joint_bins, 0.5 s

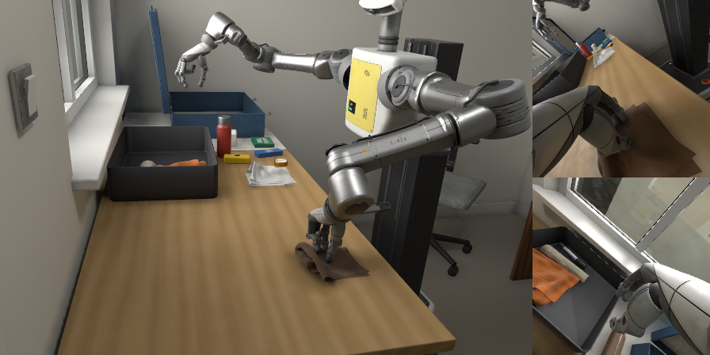R joints 61 68 -38 116 66 -86 51, 660 -293 283, 0 0 -100, 99 10 0, 39, tips 14 23 134, 26 78 135, 7 78 135, -11 43 71. L joints 16 97 -37 105 133 -61 -90, 417 506 17, 0 -1 -100, -6 100 -1, 27, tips 15 -30 134, 25 -73 135, 7 -73 135, -11 -43 71. Torso joints 643. Base. Camera 794 1342 551, -24 -90 -36, -97 24 5

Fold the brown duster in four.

128 128 128 128 128 128 128 96 128 128 128 128 128 128 128 128 128 128 128 128 128 127 128 130 127 129 129 0 130 111 122 126 139 126 128 137 125 128 128 125 128 128 128 128
